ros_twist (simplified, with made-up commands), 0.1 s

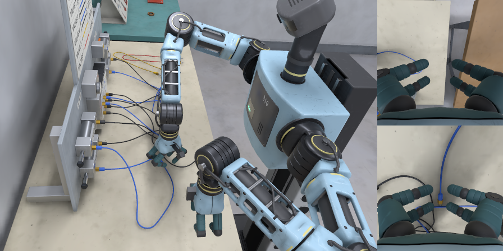R 371 -50 37, 0 0 -100, 90 43 0, 21, tips 19 -19 110, 19 19 110, -19 19 110, -19 -19 110. L 317 277 190, 0 0 -100, 1 100 0, 35, tips 19 26 110, 19 -26 110, -19 -26 111, -19 26 110. Base. Camera 472 675 842, -17 -74 -65, -99 13 11

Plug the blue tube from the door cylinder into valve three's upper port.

right_twist: {linear: {x: -0.002, y: 0.012, z: -0.076}, angular: {x: -0.05, y: 0.05, z: -0.14}}
right_gripper: {position: 0.012}
right_thumb: {thumb_x: 0.000, thumb_y: 0.040, thumb_z: -0.005}
right_index: {index_x: 0.000, index_y: -0.019, index_z: -0.005}
right_middle: {middle_x: 0.000, middle_y: -0.031, middle_z: -0.004}
right_ring: {ring_x: 0.000, ring_y: 0.041, ring_z: -0.004}
left_twist: {linear: {x: 0.000, y: 0.000, z: 0.000}, angular: {x: 0.00, y: 0.00, z: 0.00}}
left_gripper: {position: 0.035}
left_thumb: {thumb_x: 0.000, thumb_y: 0.000, thumb_z: 0.000}
left_index: {index_x: 0.000, index_y: 0.000, index_z: 0.000}
left_middle: {middle_x: 0.000, middle_y: 0.000, middle_z: 0.000}
left_ring: {ring_x: 0.000, ring_y: 0.000, ring_z: 0.000}
cmd_vel: {linear: {x: 0.000, y: 0.000}, angular: {z: 0.00}}
